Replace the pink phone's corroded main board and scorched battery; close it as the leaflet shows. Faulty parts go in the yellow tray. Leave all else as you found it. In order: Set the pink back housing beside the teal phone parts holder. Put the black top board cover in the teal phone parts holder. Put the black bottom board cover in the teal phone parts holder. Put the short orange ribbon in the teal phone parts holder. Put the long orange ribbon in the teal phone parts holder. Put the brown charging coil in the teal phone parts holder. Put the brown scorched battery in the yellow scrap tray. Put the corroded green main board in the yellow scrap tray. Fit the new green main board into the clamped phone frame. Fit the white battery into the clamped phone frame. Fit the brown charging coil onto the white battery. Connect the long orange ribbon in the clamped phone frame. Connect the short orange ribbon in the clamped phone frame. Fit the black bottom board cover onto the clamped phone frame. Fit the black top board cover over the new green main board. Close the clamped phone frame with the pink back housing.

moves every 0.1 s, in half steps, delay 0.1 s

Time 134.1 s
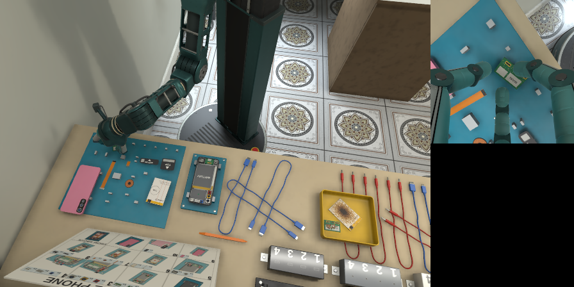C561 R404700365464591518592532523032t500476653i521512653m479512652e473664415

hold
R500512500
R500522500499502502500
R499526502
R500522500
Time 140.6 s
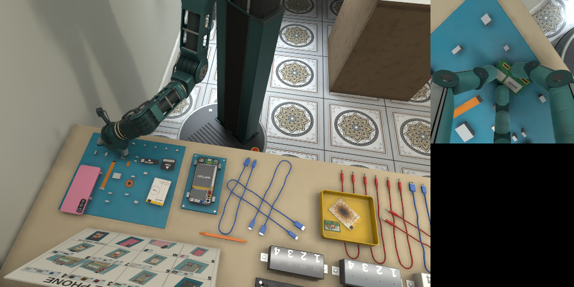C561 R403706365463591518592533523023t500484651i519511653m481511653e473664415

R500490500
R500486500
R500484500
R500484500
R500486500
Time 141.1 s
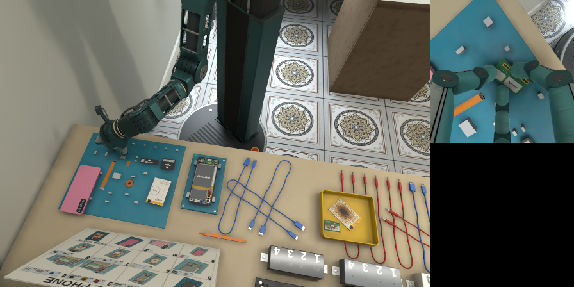C561 R403703365463591518592533523023t500484651i519511653m481511653e473664415

R500490500
hold
hold
hold
R509494496
R520488488
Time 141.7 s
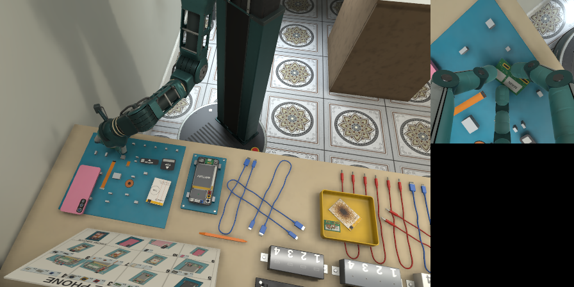C561 R403701365463591518592533522023t500484651i519511653m481511653e473664415

R534486477499502502500
R549488471497504501500
R566488460494506499500
R579488451491508500500
R591490446488510501500
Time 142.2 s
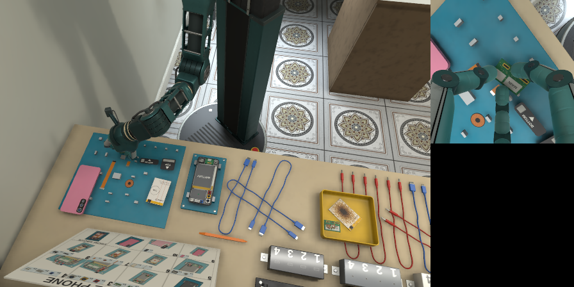C561 R416698357463591516592534519023t500484651i519511653m481511653e476664412

R597492442487512503500
R600492441486514502500
R601494440487514500500
R601496440485514499500
R599496439487514500500
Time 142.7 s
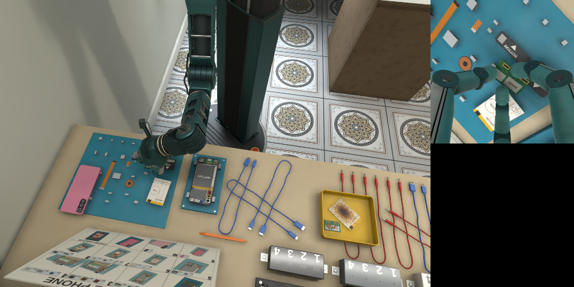C561 R441696341462592510593537504023t500484651i519511653m481511653e482661403

R601498440487514500500
R598500440487512500500
R591502446487510500500
R578502453489510499500
R564504463494506499500
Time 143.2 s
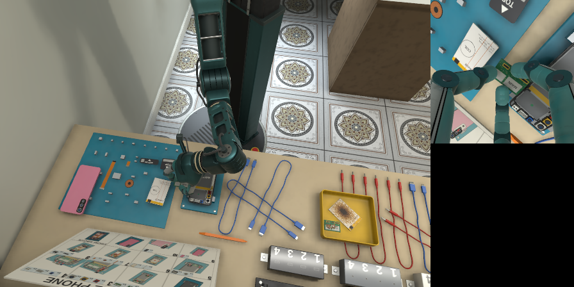C561 R465696326462592502592538489023t500484651i519511653m481511653e492653389

R549506471496504500500
R533508479
R523506485
R513506493
R506504497
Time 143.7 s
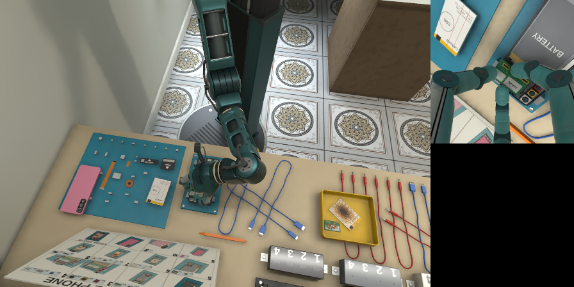C561 R475697319461592501591538485023t500484651i519511653m481511653e498646380

R501504498
hold
hold
hold
R499506502501500498500
R499510502
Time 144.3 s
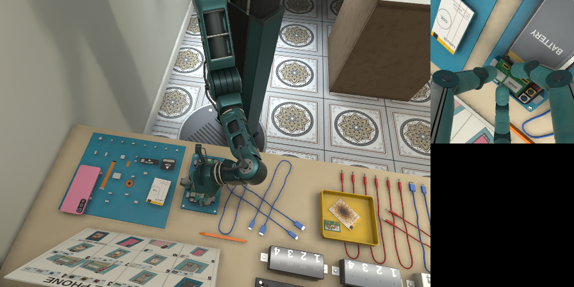C561 R476698319462592501591538486023t500484651i519511653m481511653e499645380

R500512500
R500508500
R500504500
R500502500
R500502500
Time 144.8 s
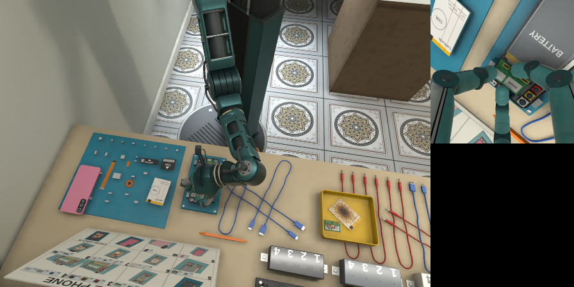C561 R476700319462593501592537486023t500484651i519511653m481511653e499645379

R502502501
R504502500501500498500
R504502500504500497500
R502502501504500493500
R500504500501500489500
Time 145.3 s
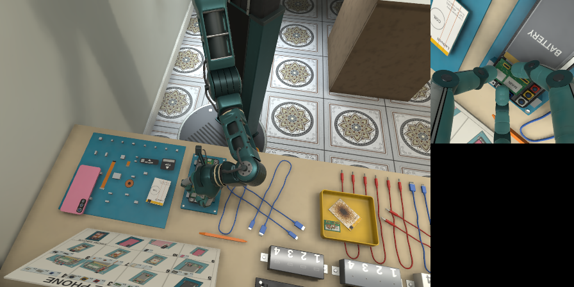C561 R476700319463593502592536486023t500484651i519511653m481511653e499645379

R500504500
R501504498500500496500
R500504500
hold
Rt500499501i494497498m505497498
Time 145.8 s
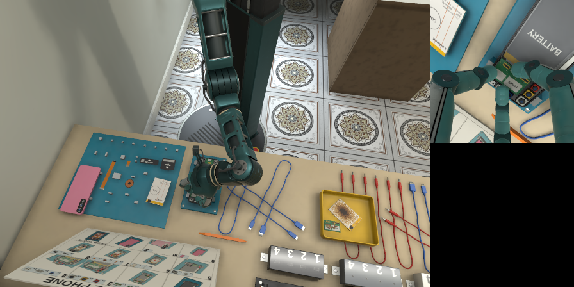C561 R476701319468595502594532486023t500484651i519511653m481511652e497645379

R500502500t500496501i498499499m502499499
R500496500t500494502i500500499m499500500
R500490500t500494501i501500500
R500484500m499501500
R499480502
R497484501
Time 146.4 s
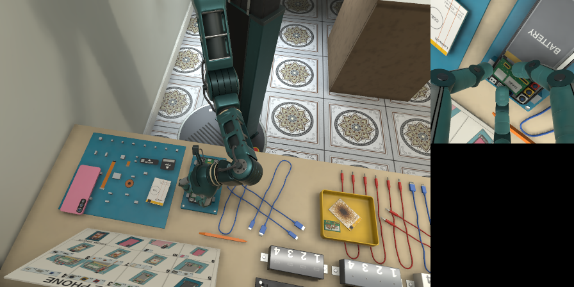C561 R476699319468595502594532486029t500477652i520511652m481511652e497645380

R497490501
hold
R500498500
hold
hold
R503500499501496498500t500505500i495497500m504498500
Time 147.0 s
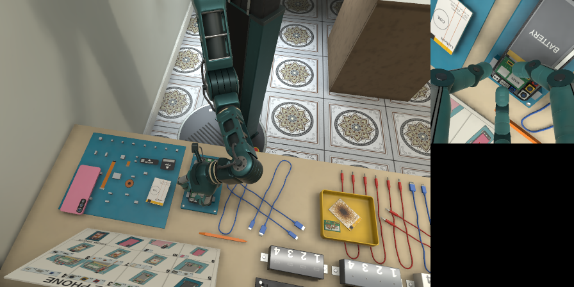C561 R476697319468595502594532486030t500477652i520511653m480512652e497646380

R503500499500494496500
R503502499501490494500t500505500i495497500m504497500
R503502499503486490500t500505500i495497500m504497500
R504500500502480488500t500505500i495497500m504497500
R503500499501476485500t500505500i495497500m505497500
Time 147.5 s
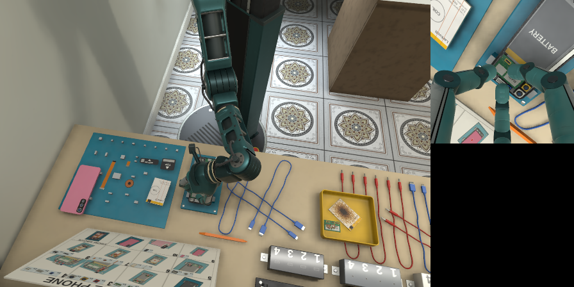C561 R477697319474596501596526494016t500484652i514508653m485509653e496647381

R503502499503474481500t500505500i495497500m505497500
R503502499505472482500t500505500i495497500m505497500
R503504499505472482500t500505500i495497499m505497500
R503504499503472481500t500505500i495497499m505497500
R501504498503476481500t500505500m505497499
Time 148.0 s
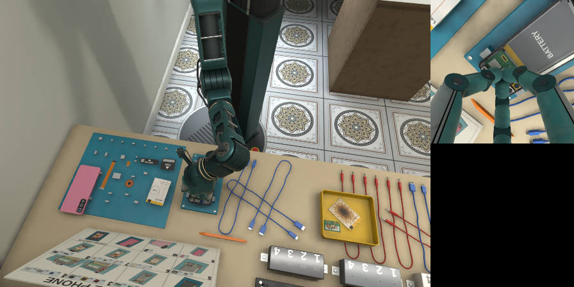C561 R478698318489599499598511518001t500491653i507504653m492505653e493651386

R501504498504480484500t500504498i494497497m505497497
R502506501503484490500t500505497i492496496m506496496
R503508499501490494500
R502510501t500505498
R500512500
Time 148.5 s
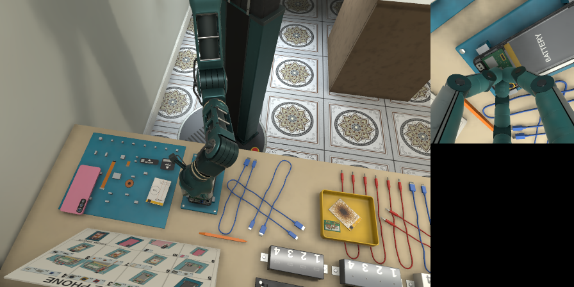C561 R479699318500600501595500533000t500492653i506504653m493504653e490653388

R500514500
R500512500
R498506499500498500500
R497506501t500504498
R496508500500498500500i494496497
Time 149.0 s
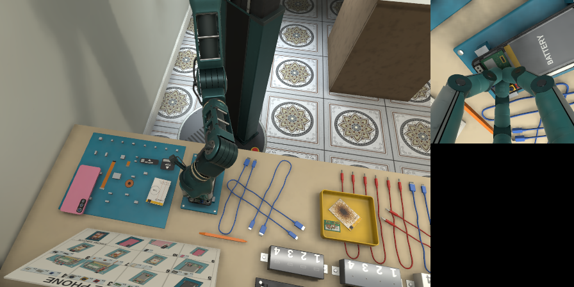C561 R479701318500600500594500533000t500492653i506504653m493504653e490653389

R495508502500498500500
R494508503500498500500
R496506503500498500500
R499506502t500505497i493496496m507496496
R501506498i492496496
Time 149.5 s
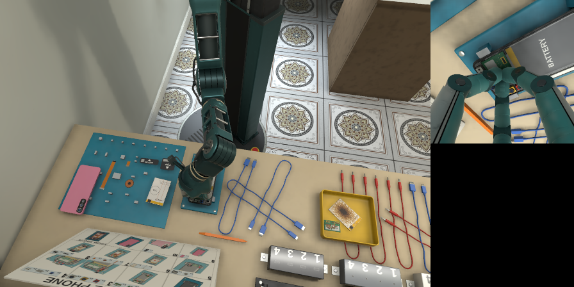C561 R478701318500600500594500535000t500492653i506504653m493504653e489654389

hold
R503504499t500506497i492495496m508496496
R502500501
R503494499
R502488501500496500500t500501499i497498498m502499498
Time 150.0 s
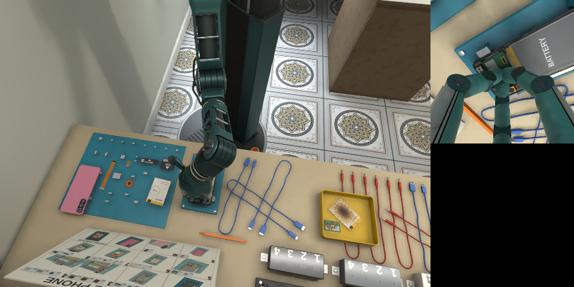C561 R478701318500600500594500535000t500492653i506504653m493504653e489654389

R502482501500488500500t500491500i507504499m493504499
R502482501500478500500t500485500i513508499m488507500
R503484499500470500500t500498500i502501499m499501500
R502488501500464500500t500499500i503502500m498501500
R504490500500462500500t500498500i503502500m497502500
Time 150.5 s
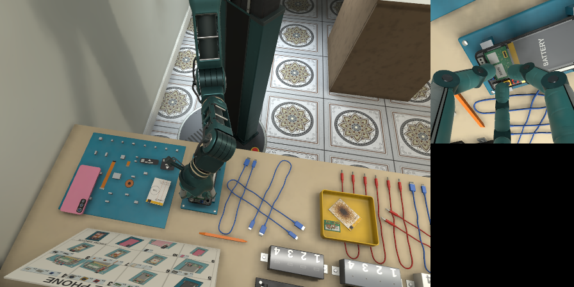C561 R479697318500600500586500550015t500484653i513508652m486508653e489655391

R504492500500464500500t500490500i510506500m491505500
R504494500500468500500t500488500i511506500m489506500
R503496499500476500500
R501498498500486500500
R500500500500494500500
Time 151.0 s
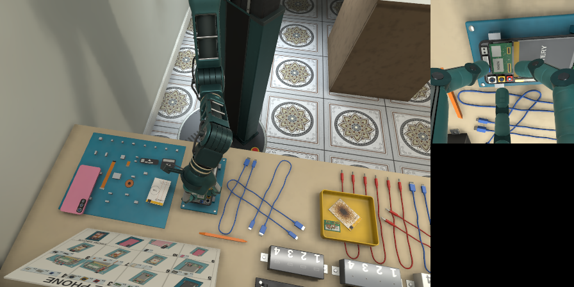C561 R480695318499600500569500572038t500472653i523513652m477513652e488656394

hold
hold
hold
R490500502t500495500i505503500m495503500
R479500502t500489500i510506500m490506500
R464500504t500484500i514508500m486508500
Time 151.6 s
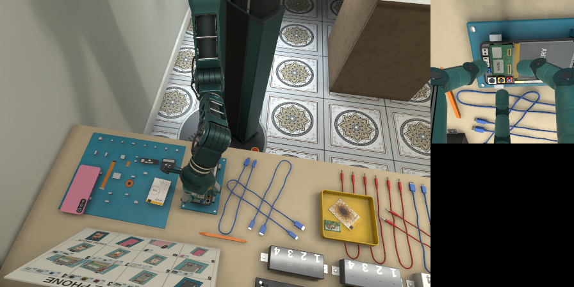C561 R479695318499600500568500573045t500469653i526515652m474515652e488657394

R452498507t500487500i512507500m488507500
R436498507t500492500
R424498508
R414502510501502498500
R409504511
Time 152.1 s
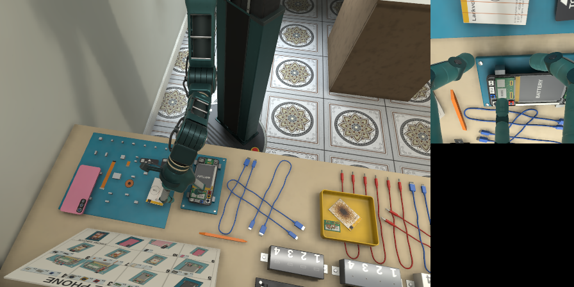C561 R463695320500600501568500573075t500454653i540523652m460523652e482657395

R414506510500502500500
R426508509500502500500
R442512508
R456514507
R473516504
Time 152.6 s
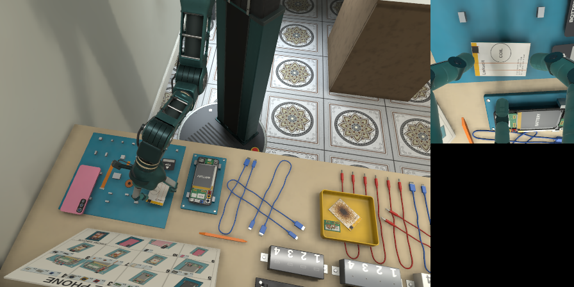C561 R444698323501600501569498572076t500454653i540523652m460523652e474657396

R484514501
R493512501
R497506501
hold
hold
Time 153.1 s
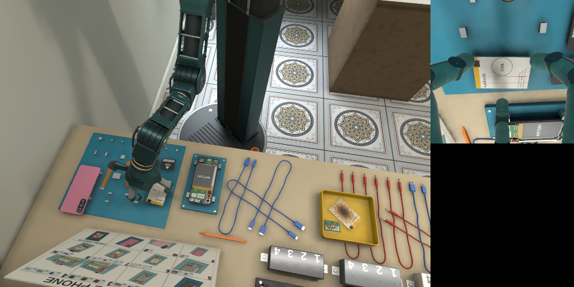C561 R441700323501600501569499572076t500454653i540523652m460523652e473657397

R500500500
hold
R500502500
R500510500500502500500
R500520500
R501526503
R500522500
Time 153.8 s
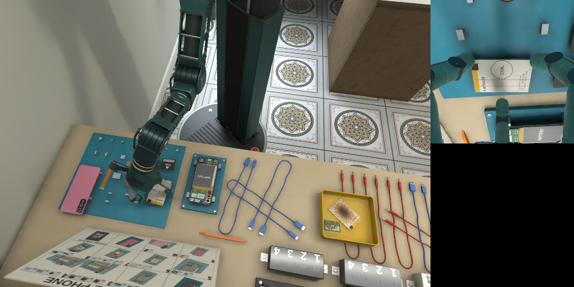C561 R441703323501600501570499571076t500454653i540523652m460523652e473657397

R500516500
R500508500
hold
hold
Rt500503500i498499500m502499500
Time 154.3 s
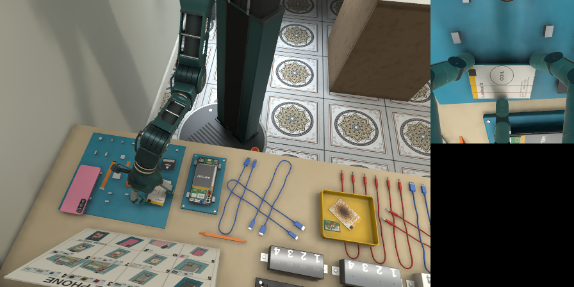C561 R441706324501600501570499571076t500454653i540523652m460523652e473658398

R500502500t500509500i493496500m500500501
R497502501t500502500i499499500m501499500
Rt500504499i494497499m507496499
Rt500506498i492496498m511493498
R500502500t500508498i491495498m512493498
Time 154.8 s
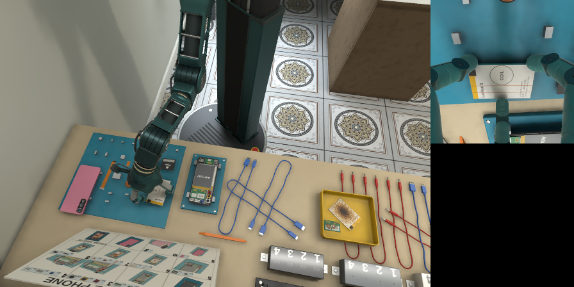C561 R441706324501600501570499571068t500459652i535520652m462522652e473658398

hold
R500504500500500500500m510494498
hold
R502502501i494496499
R502498501
R500494500
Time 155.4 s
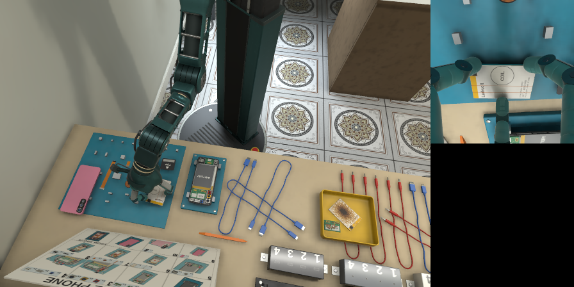C561 R441706324501600500570499571062t500463651i533519652m463522652e473658398

R500488500
R500482500
R500480500
R501484498
R501488498
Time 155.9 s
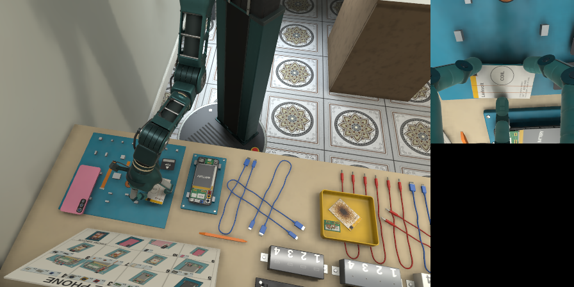C561 R441703324501600501570499571062t500463651i532519652m463522652e473658398

hold
hold
hold
R505492503
R513486505
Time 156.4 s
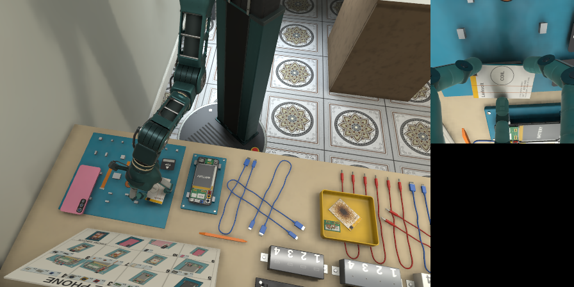C561 R441701324501600501570499571062t500463651i532519652m463522652e473657397

R527484509
R543484513501498498500
R560486520500496496500
R572486521500494496500
R582490524500494496500
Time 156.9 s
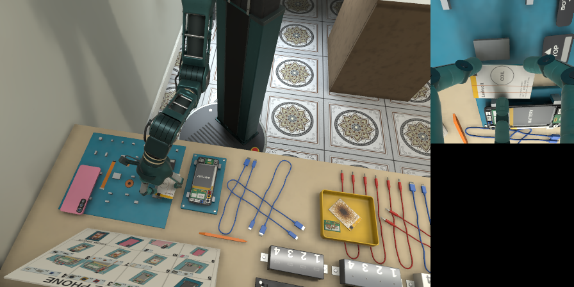C561 R452697327502600500569498573062t500463651i532519652m463522652e476659400

R586494526498494495500
R581500526499494493500
R571502523501494494500
R556504518
R545508514501498498500
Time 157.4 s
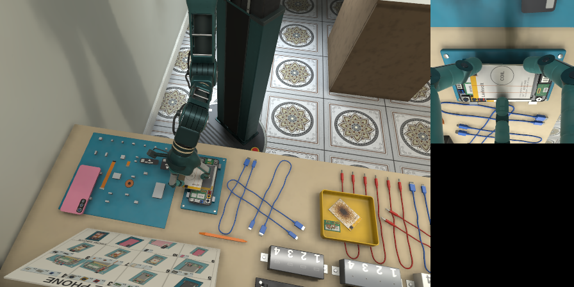C561 R472697333506600500565496576062t500463651i532519652m463522652e483663407

R529508508
R520508506
R510508503501500498500
R504506502
hold
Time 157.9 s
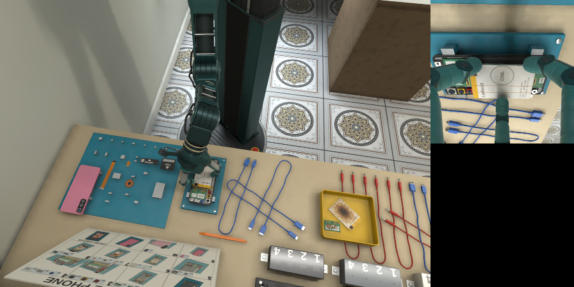C561 R478699334507600500564495576062t500463651i532519652m463522652e485663409

hold
hold
R500506500
R498512499498500499500
R498512499
R500508500
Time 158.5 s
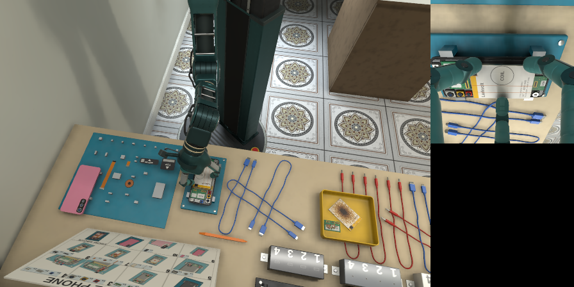C561 R478701334507600500564495576062t500463651i532519652m463522652e485664410

R500504500
R500504500
R501502498
R500502496
R500502496497500501500
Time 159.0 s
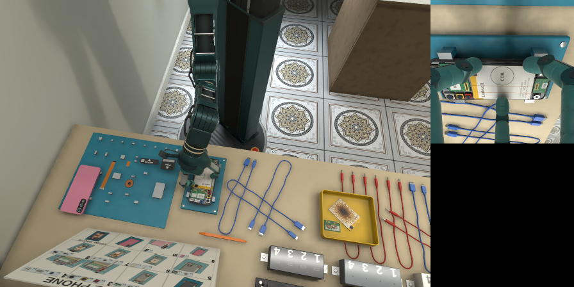C561 R478701334507600500564495576061t500464651i532519652m462522652e485664410

R497502496
hold
R496502498
R497502501499500502500
R497502501500500504500
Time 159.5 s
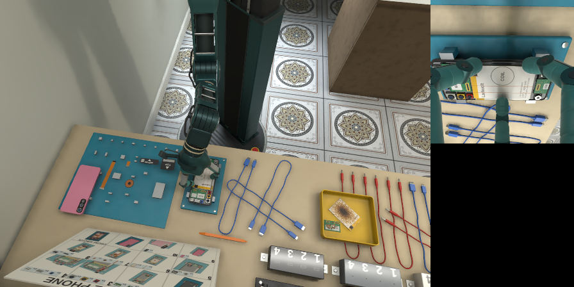C561 R478701334507600499564496576061t500464651i531518651m462522652e485664411

R499502502t500499500i498499499m509495498
R499502502501500503500t500495501i503502500m504498499
R497502501t500492501i507504501m500500499
Ri508504501m499500500
R497500501t500495501i508504501
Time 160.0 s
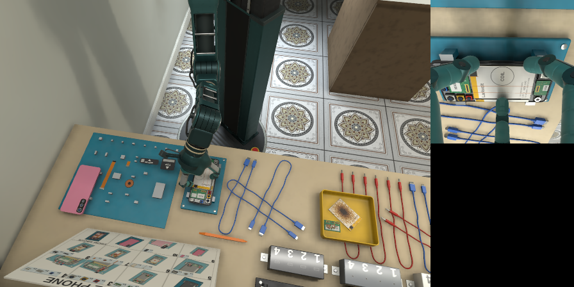C561 R477702334504600499564498577066t500459652i534519651m462522652e486664411

Ri505503501
R500498500i501501500
R503496499501500503500m501499500
R503492499i499499500
R503486499
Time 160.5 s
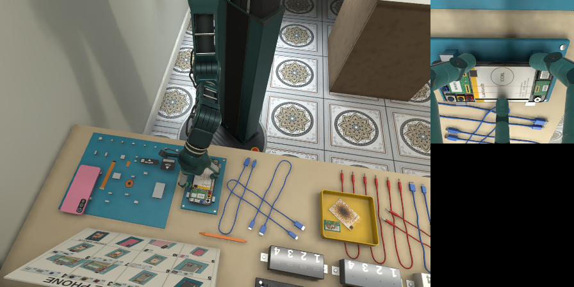C561 R477701334503600500565498576073t500455653i539523652m461522652e486664411

R503480499
R500480500
R500484500
R500490500
hold
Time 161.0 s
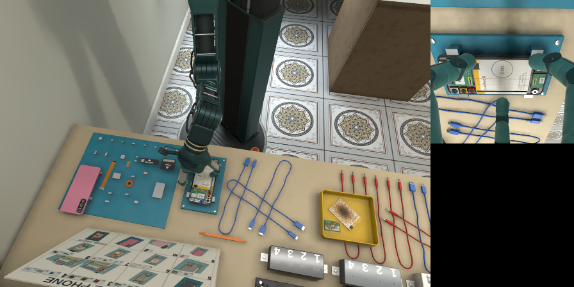C561 R478697334503600500565498576073t500455653i539522652m461522652e486663409

hold
R500500500
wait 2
Rt500494502i505503502m495503502
Rt500481503i516509503m484509503
Rt500470501i527516501m473516501
Rt500471499i528516498m472516498
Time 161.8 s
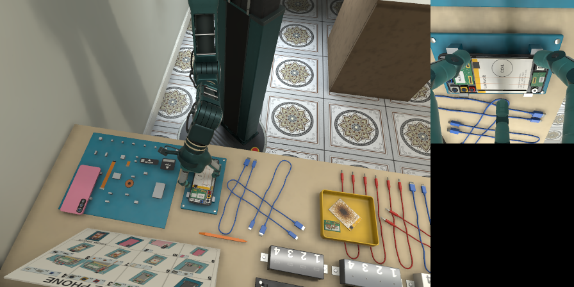C561 R478697334503600500564498576096t500443655i548528655m452528655e486663409

Rt500479497i520511497m480512497
Rt500489498
hold
hold
hold
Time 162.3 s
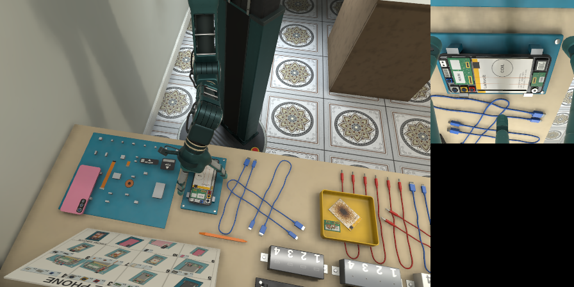C561 R478697334503600500564498576148t500416653i572542653m427542653e486663409

R493500501t500506500i498499500m502499500
R485500499t500512500i493496500m507496500
R476502499t500511500i490494500m510494500
R468502497t500509499i491495499m509495499
R456504498499500502500t500506499i491495499m509495499
